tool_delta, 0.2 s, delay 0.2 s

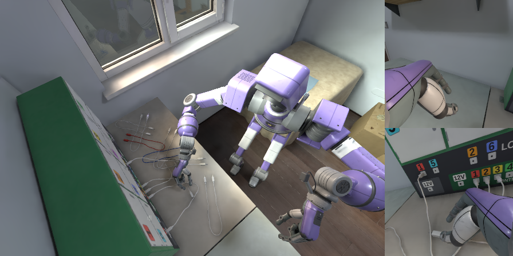R -100 958 264, 39 64 -66, -86 0 -51, 12, tips 15 28 124, 15 65 125, 7 43 74, -10 40 66. L 238 704 46, -60 79 -9, 9 19 98, 13, tips 15 -27 124, 15 -67 125, 6 -44 74, -10 -40 66. Base. Camera 1006, -6 84 54, 100 7 0

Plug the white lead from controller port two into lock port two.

R503500539496500503501t500500500i500500500m500500500r500500500 L500500500500500500501t500501500i500500500m500500500r500500501 B500500500
